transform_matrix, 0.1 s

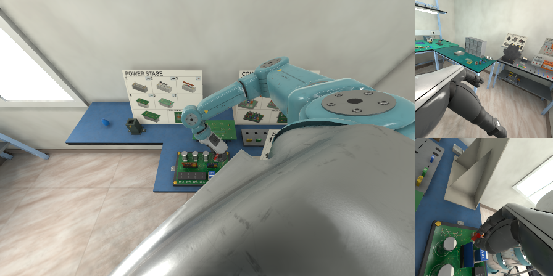R 257 -267 905, -4 3 -100, -97 -23 3, 2, tips 15 38 124, 22 54 126, 4 56 125. L 421 297 1185, 76 11 -64, 15 -99 0, 96, tips 15 12 123, 21 -106 124, 4 -106 125. Base. Head -44 56. Camera 90 -49 1447, 40 -38 -83, -69 -72 0
right matrix: 0.225 -0.974 -0.036 0.257 -0.974 -0.226 0.026 -0.267 -0.033 0.029 -0.999 0.905; gripper: 0.002; thumb: 0.015 0.038 0.124; index: 0.022 0.054 0.126; middle: 0.004 0.056 0.125
left matrix: 0.637 0.146 0.757 0.421 0.094 -0.989 0.112 0.297 0.766 0.000 -0.643 1.185; gripper: 0.096; thumb: 0.015 0.012 0.123; index: 0.021 -0.106 0.124; middle: 0.004 -0.106 0.125
base: 0.000 0.000 0.000
head: -0.762 0.979

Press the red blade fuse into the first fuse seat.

right matrix: 0.375 -0.927 -0.027 0.275 -0.927 -0.375 0.021 -0.216 -0.030 0.017 -0.999 0.906; gripper: 0.000; thumb: 0.017 0.052 0.118; index: 0.020 0.043 0.122; middle: 0.004 0.051 0.123
left matrix: 0.637 0.145 0.757 0.421 0.094 -0.989 0.111 0.297 0.766 0.001 -0.643 1.185
